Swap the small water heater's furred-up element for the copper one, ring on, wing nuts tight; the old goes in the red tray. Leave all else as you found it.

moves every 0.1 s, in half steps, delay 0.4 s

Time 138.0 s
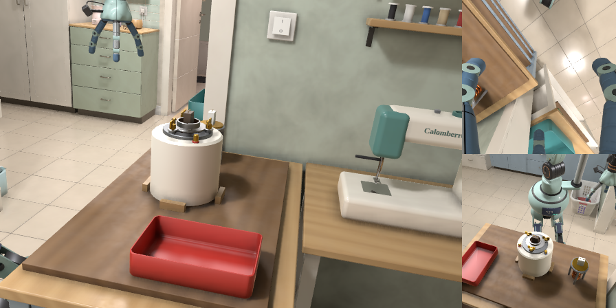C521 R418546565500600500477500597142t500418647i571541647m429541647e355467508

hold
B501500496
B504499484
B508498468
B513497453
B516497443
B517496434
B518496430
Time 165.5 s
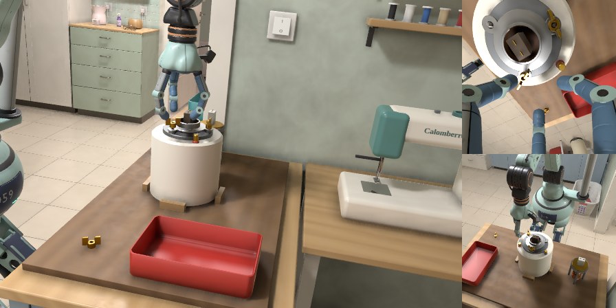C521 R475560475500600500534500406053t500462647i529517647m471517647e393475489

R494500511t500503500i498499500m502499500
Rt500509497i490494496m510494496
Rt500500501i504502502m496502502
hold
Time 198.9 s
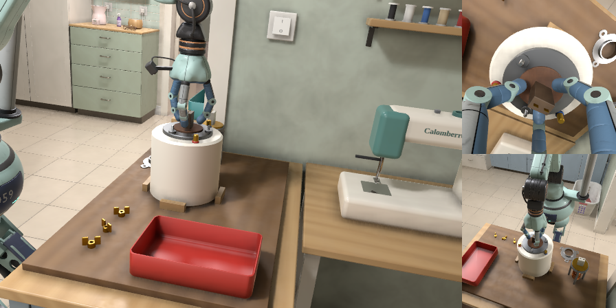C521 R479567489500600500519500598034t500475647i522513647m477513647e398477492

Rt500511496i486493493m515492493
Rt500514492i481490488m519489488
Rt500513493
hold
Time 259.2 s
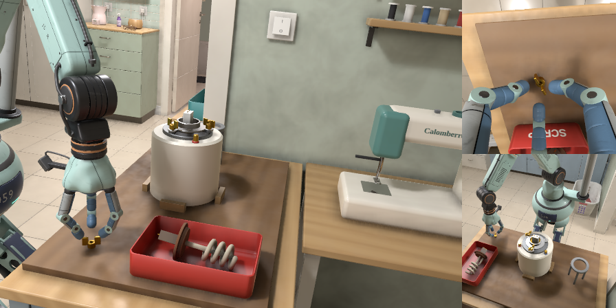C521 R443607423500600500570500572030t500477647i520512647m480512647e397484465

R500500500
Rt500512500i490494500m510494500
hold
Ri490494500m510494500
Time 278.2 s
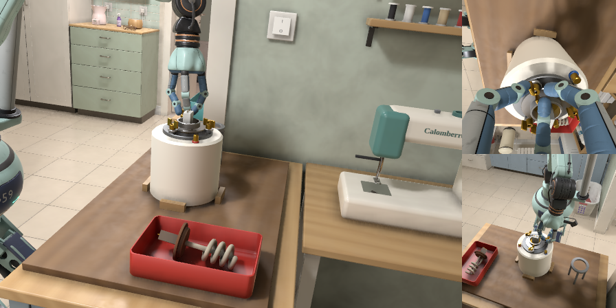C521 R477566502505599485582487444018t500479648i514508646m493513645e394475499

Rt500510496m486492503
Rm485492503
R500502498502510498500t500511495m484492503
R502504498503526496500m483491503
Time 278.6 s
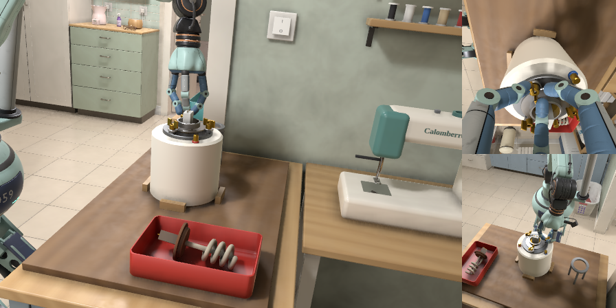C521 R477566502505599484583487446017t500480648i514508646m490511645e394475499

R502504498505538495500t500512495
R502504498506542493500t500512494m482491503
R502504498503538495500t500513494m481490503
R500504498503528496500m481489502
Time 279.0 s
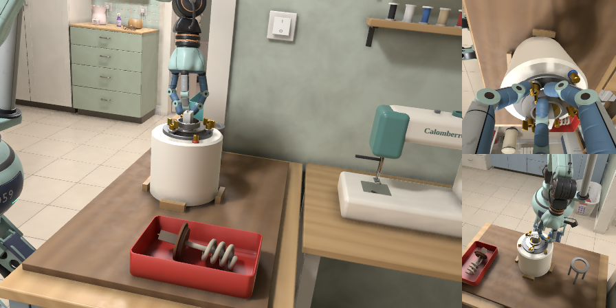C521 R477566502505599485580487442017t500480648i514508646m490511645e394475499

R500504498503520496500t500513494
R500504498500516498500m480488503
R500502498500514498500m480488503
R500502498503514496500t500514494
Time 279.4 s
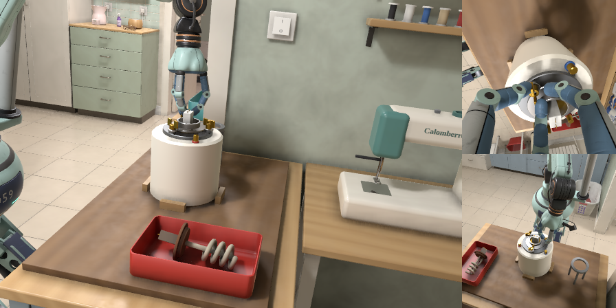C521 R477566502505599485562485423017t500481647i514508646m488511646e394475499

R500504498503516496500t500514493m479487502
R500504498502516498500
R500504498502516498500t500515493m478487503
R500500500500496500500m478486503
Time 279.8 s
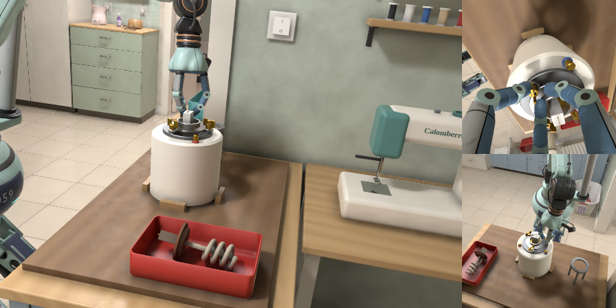C521 R477566501505599485553485417018t500481647i514508646m488510646e394475499

hold
Rt500516492m478486502
hold
hold
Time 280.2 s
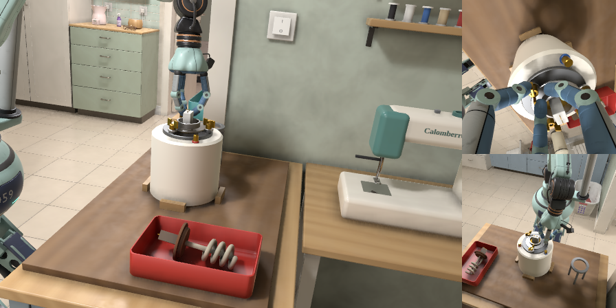C521 R477566501504599485546485412018t500481647i514508646m487510646e394475498

R500502502500482502500t500517492
R500504502499462506500m478486501
R497502504498454508500t500517492
R498496502498450508500
R498476500498450508500t500514492m483488499
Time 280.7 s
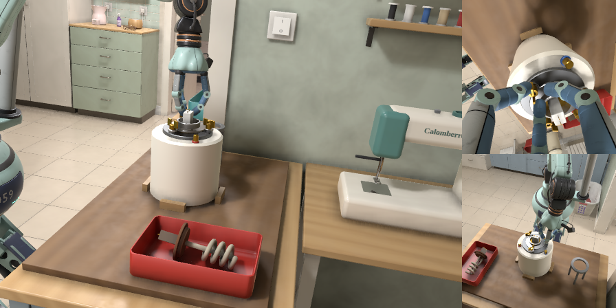C521 R478566501505599485552485416018t500482647i514508646m486509647e394475498

R499456494498450508500m485489499
R509460486502442509500t500511493m492491498
R521480480504432511500t500493503m510504499
R530492474503420513500t500487507m516508499
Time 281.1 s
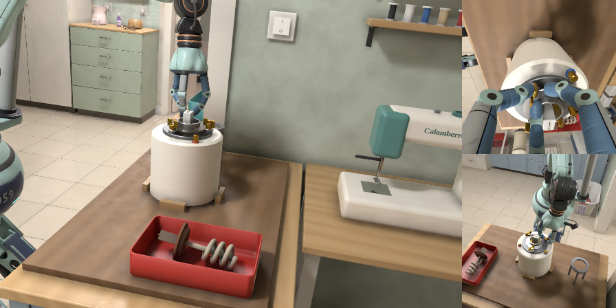C521 R478566503504599485580487441019t500486646i514508646m479506649e395475499

R534496466505406513500t500487507m515508499
R534498464508402512500m510505499
R534498466508404510500m506505500
R531500470509410508500
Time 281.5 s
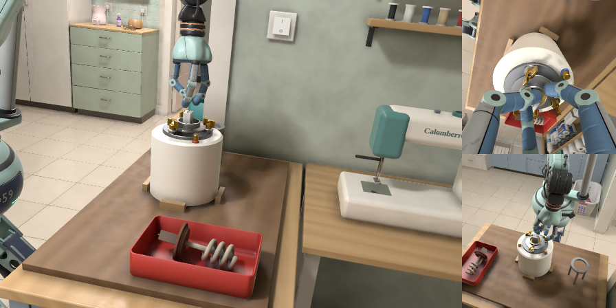C521 R480559499504599489598494484018t500494641i514508646m471499647e394475498

R526504473507422504500
R518518481504446501500
R510534490502470500500
R505538497500488500500
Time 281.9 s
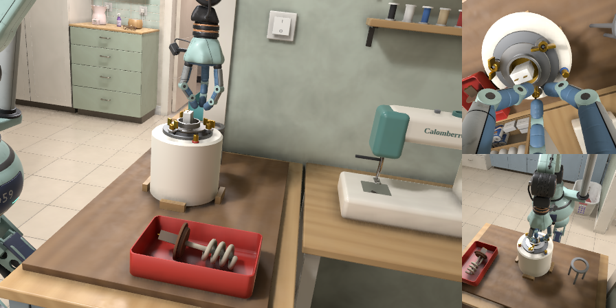C521 R487558492501600497585501553017t500484646i514508646m484507647e401479495

R500534500500496500500
R500518502
R498506500
hold
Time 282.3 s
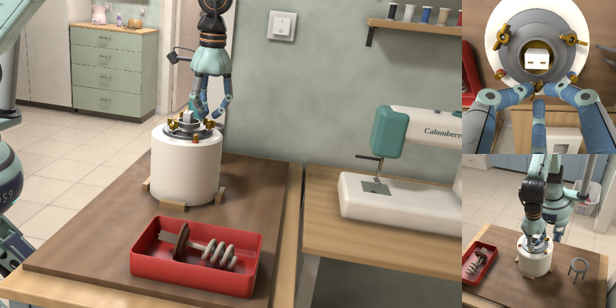C521 R491563488500600500562499578017t500483646i514508646m485508647e406483492

R500500500
R500500500500506500500
R502500500500536500500
R506500501500566500500
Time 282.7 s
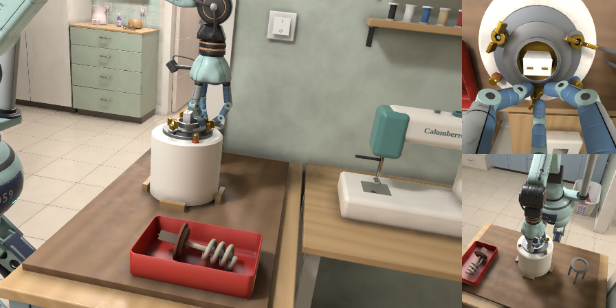C521 R491567489501600500561499579017t500483646i514508646m485509647e407484492

R506502501500580500500
R506502499500582500500
R505500497502582500500m498498499
R503500496502580500500
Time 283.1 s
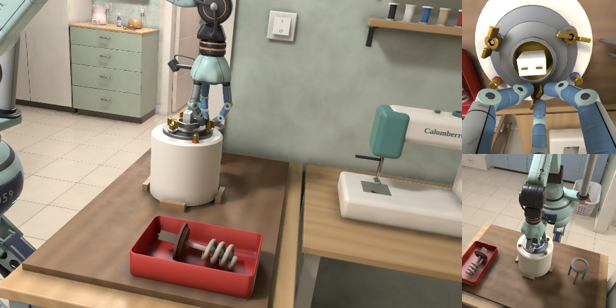C521 R491567489501600500575499566017t500483646i514508646m486509647e407484492

R502502498500566500500m496496500
R502500498500552500500m493494501
R500500498500544500500m491492502
R500502498500540498500m490492502
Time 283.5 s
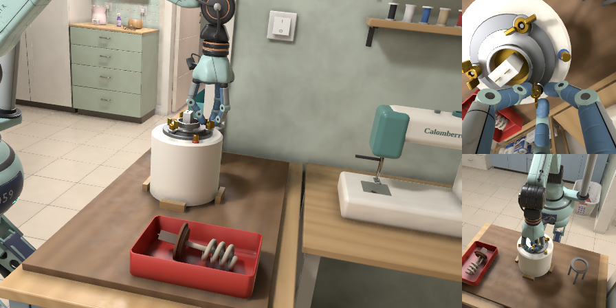C521 R493567488500600501599500511017t500483647i514508646m490513646e408485492

R500500498500530498500m489491502
R500500500500520500500t500503499m488491502
R500502500500516500500m490493502
R498500498500514500500t500504499m490492501
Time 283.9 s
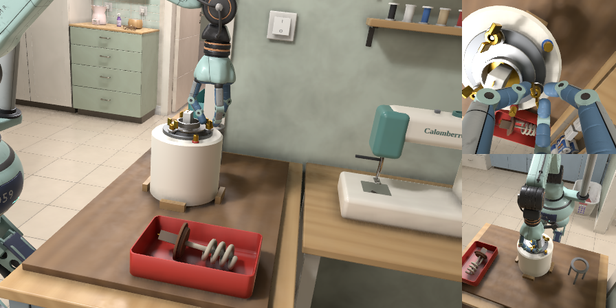C521 R493567488500600500596500473018t500481647i514508646m491513645e409486492

R498500498500514500500m489492501
R498502498500516500500t500504499m489491501
R499500496500526500500t500504499m489491502
R499500496500536500500
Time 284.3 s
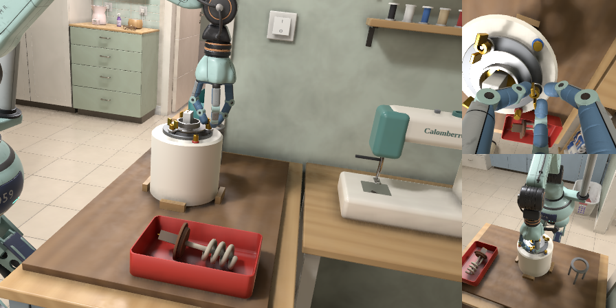C521 R494567488500600501591500458017t500482647i514508646m488511646e409486492

R499500496500542500500m490490501
R499500496500542500500t500505498
R499500496500542500500m490489500
R499500496498540500500m489487499
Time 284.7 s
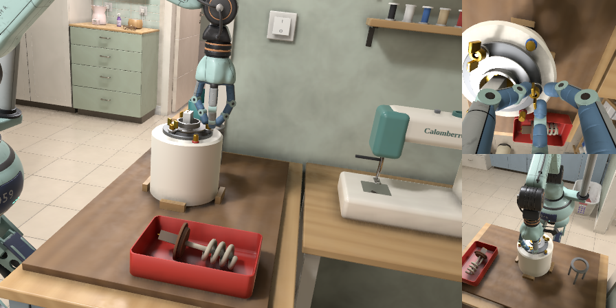C521 R494567488500600501583500444019t500482647i514508646m485511647e409486492

R498500498498532500500t500507497
R498500498500522500500t500508496
R498500498500516500500t500509496m488486499
R498500500500516500500m488485499
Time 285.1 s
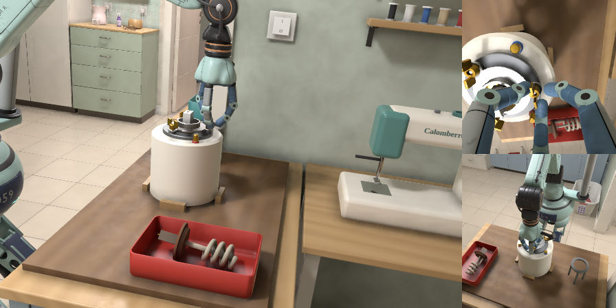C521 R494567487500600501562501422019t500480648i514508646m487512647e409486491

R498498500498516500500t500510496m487485499
R498498498498514500500m487484499
R498498498500514500500t500506498i497499499m498491499
R498498498500516500500t500508497i493496497m505492497
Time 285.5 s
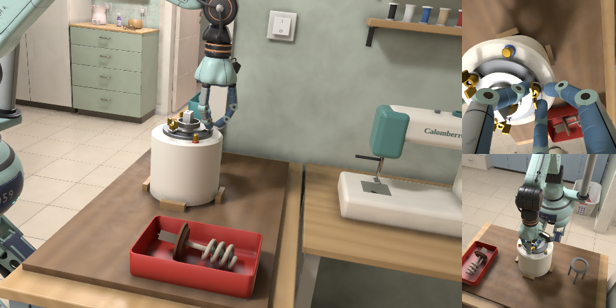C521 R494567487500600501549501413019t500480647i514508646m487511647e409486491

R498498498500516500500t500511495i489494494m510490494
R500498500500514500500i492495496m507491495
R500498498498514500500t500509496i497498498m504491496
R502498498498518500500t500507497i502501501m501492498
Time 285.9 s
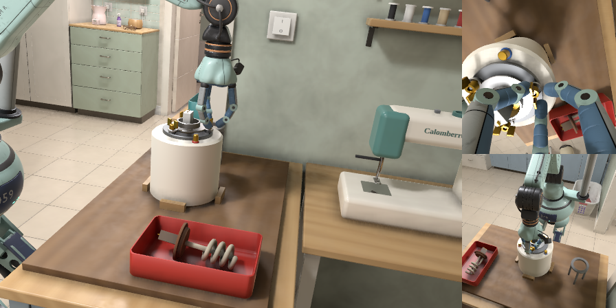C521 R494567486500600501540501408018t500480647i513508646m488511646e409486491

R502498498500528500500t500506498i504502503m499493499
R503498496500536498500i504502502m498492499
R503498496498542498500
R503498496498542500500i502501501m496492500
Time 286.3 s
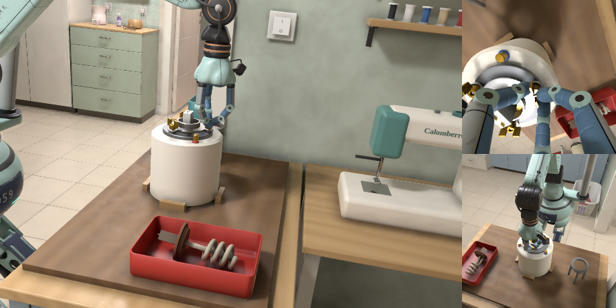C521 R493567486500600500530500405010t500481647i505503642m493513645e409486491

R505500497500532500500t500506497i502501501m495493500
R505500497500522500500t500506498i502502501m494493501
R502500500500500500500
R502500500m493493501
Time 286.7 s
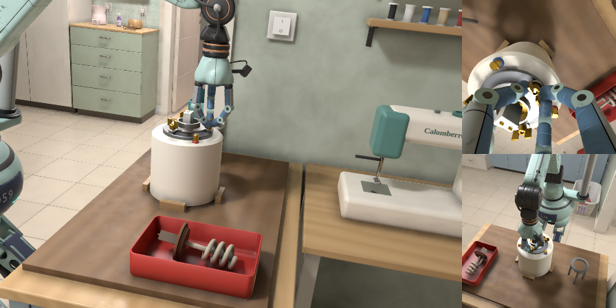C521 R493567486500600501504501400014t500479648i509505644m495514644e409486491

hold
hold
hold
R502500498500498500500
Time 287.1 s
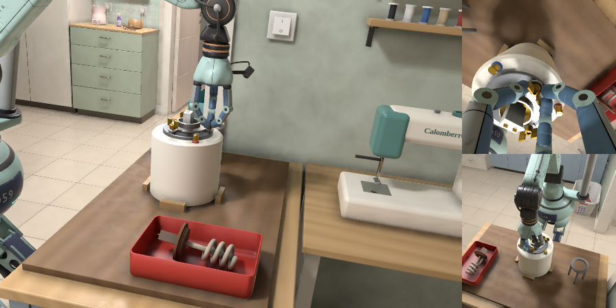C521 R493567486500600501496501400016t500479648i511506645m495514644e409486491

R504500501500478500500t500508497i498498499m496491500
R506498501498458500500
R507494504498448500500
R505486503500444500500
R502468500500444498500t500506498
R496454497500440498500t500504499i502501501m498497500
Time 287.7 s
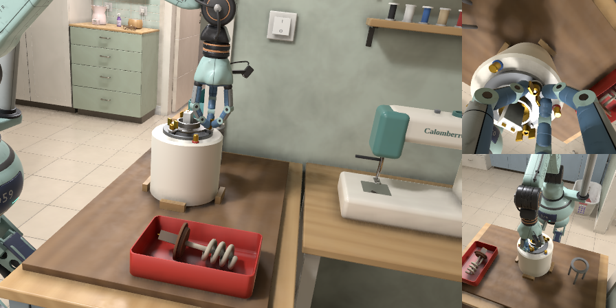C521 R493567486500600502504502400016t500479648i511507645m494514645e409486491

R487466493502428498500t500499501i505503503m495502502
R479488492503414496500
R474496488501402494500
R469498490501396494500
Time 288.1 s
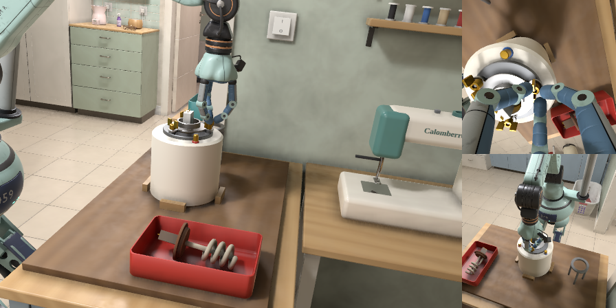C521 R494564486500600501544501410009t500484646i509505644m490506645e409486491

R471498490501394494500i501501500
R472498488499394494500
R472500488500394492500
R472498488498392491500
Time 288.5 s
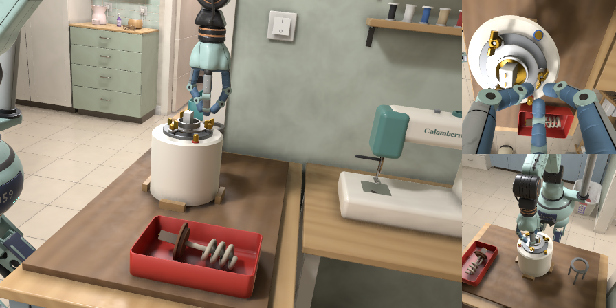C521 R490559485503600503589499454016t500483647i513507647m486508646e403481490

R470498486498392489500
R472498488498394489500
R470498488496392489500
R472498488494394489500
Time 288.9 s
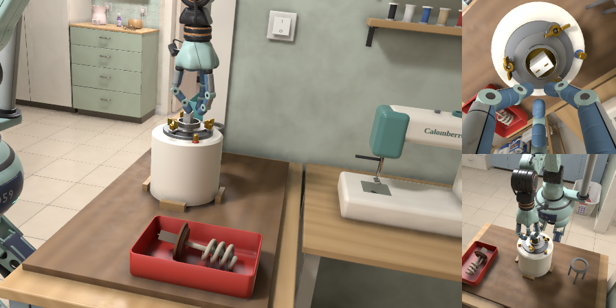C521 R484559482505600506595493531017t500483647i514508647m486508647e397477490

R473500490495400487500
R477502491494412489500
R481518492496436491500
R491534496497462495500
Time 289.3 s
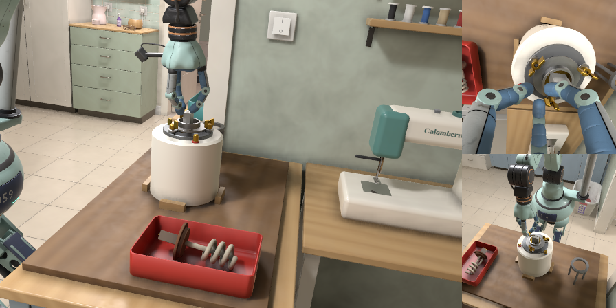C521 R477558480508599509542488590017t500483647i514508647m486508647e390473489

R496538497498484498500
R498536500
R498522500500500500500
hold
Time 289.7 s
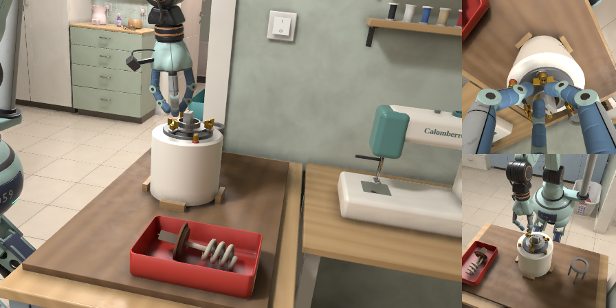C521 R472560478511599511479491597017t500483647i514508647m486508647e386471489

hold
R500500500503534505500
R500502500509568508500
R500502502509580508500
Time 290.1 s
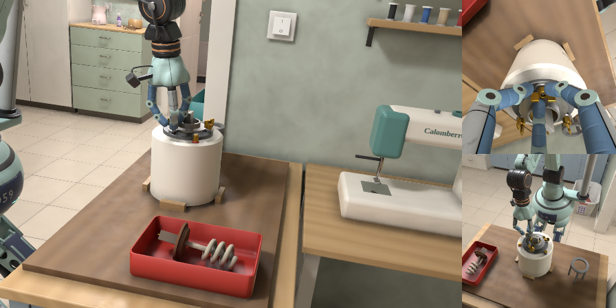C521 R472567478511599511472492596017t500483647i514508647m486508647e387472488

R496500501508582510500
R493500503508582510500
R495500503508580510500
R497500504507564508500m501496499
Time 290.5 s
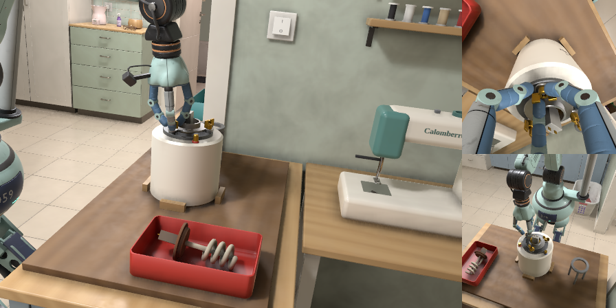C521 R472567478511599512497489599017t500483647i514508647m485508647e387472488

R498500502505550505500i499505500m502494498
R498500502505544505500m502493498
R500500502505542505500m503492498
R500500502505540505500i498508501m503491498
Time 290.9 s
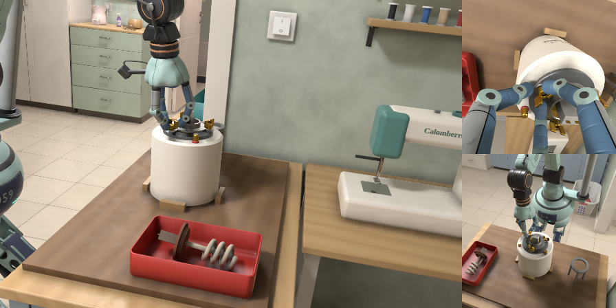C521 R470567478510599511555485582020t500483647i516503646m484513648e387472489

R500500502505540505500i498509501m503490498
R499500504505542505500i497511501m503489497
R499500504503540505500i497512501m504488497
R500498502504530503500i496513501m504487497
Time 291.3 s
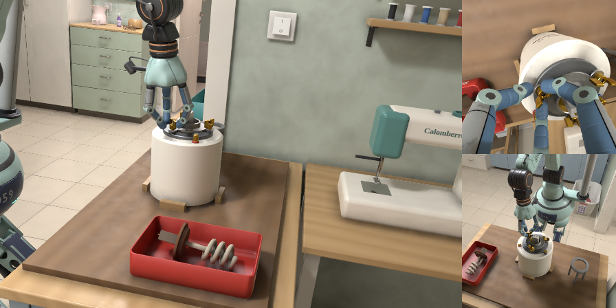C521 R470567479510599511580485557020t500483647i517501646m484514647e386471489

R500498502504520503500i496514501
R500500502502516502500i496515501m504486497
R500500500502516502500i495516501m505485496
R500500500504514503500m505484496
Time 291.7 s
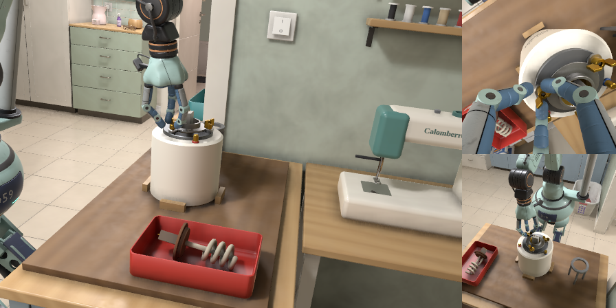C521 R470567479511599511594486531020t500483647i517501646m485514647e386471489

R500500500504514503500i494517500m505483495
R500500502502516502500i494518500m505482495
R500500502502516502500i493518500
R500500500504516501500i493519500m505481494
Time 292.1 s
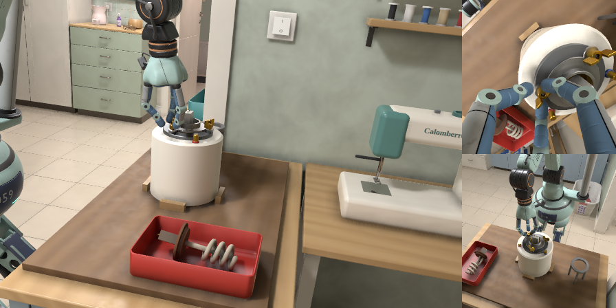C521 R470567480511599511598487518020t500483647i517502646m485513648e386471489

R500500500504516501500i493519500
R500500500502516502500i492520499m506480493
R502500500502516502500i492520499m506480493
R500500500500496500500i491521499m506479493
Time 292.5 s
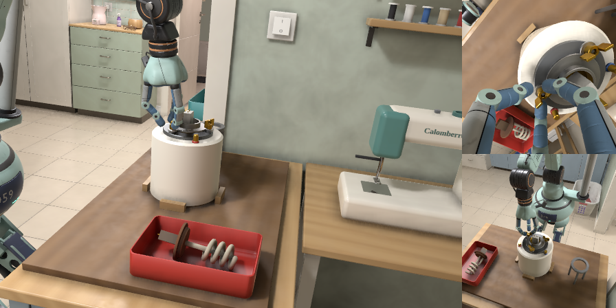C521 R470567480510599511599489508020t500483647i517504647m484512648e386471489

Ri491521499m507479493
Ri491522498m507480492
Ri490522498m508479492
hold
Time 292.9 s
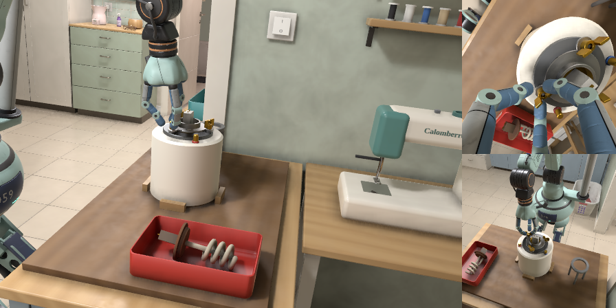C521 R470567480511599511599490498020t500483647i517504647m484511647e386471489

Ri490522497m508479491
R500500498500498498500
R501500496498480498500i490522497m509479491
R501498494497462495500m509479491
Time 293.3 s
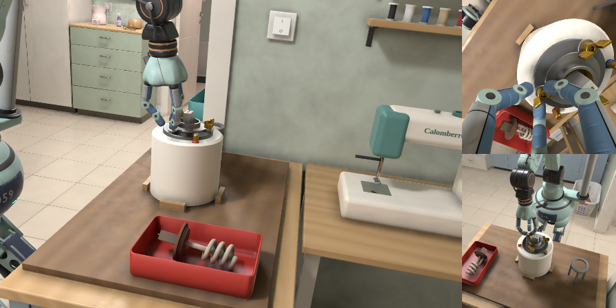C521 R470567480511599511599489504019t500483647i516507647m484510647e385471489

R501496494497452495500
R501488496495450495500i490520497m509481491
R500462498495454493500
R496434501495458493500t500493500i497520497m502488493
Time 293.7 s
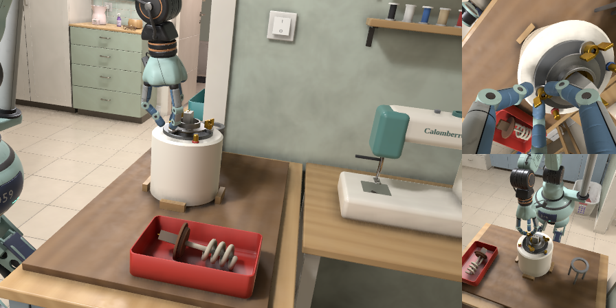C521 R469567480511599511599488511019t500483647i515509646m484509647e385471489

R483422511496472499500t500481500i510521497m491500496
R474428527495482503500t500470500i529504502m471526506
R465436550488480508500i528497503m472529507
R458446563485474511500i520493502m480524505
